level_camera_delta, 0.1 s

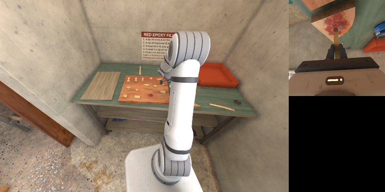R 284 512 529, 68 70 -22, 30 1 95, 16. Base. Camera 626, 0 73 68, 100 0 0

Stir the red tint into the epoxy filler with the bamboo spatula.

R508502524501500500492 B500500500
